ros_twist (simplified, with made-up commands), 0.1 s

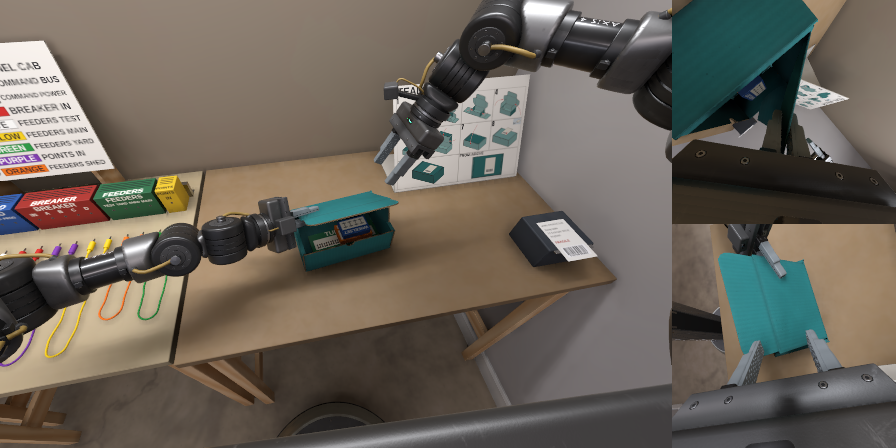R 574 -164 235, -6 48 -87, 99 13 0, 60. L 561 -4 127, 51 -81 -30, 60 8 80, 9. Base. Camera 125 -8 610, 63 -7 -77, -11 -99 0

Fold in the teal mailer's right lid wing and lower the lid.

right_twist: {linear: {x: -0.022, y: 0.219, z: -0.012}, angular: {x: -0.12, y: 0.04, z: 0.09}}
right_gripper: {position: 0.069}
left_twist: {linear: {x: 0.000, y: 0.000, z: 0.000}, angular: {x: 0.00, y: 0.00, z: 0.00}}
left_gripper: {position: 0.004}
cmd_vel: {linear: {x: 0.000, y: 0.000}, angular: {z: 0.00}}
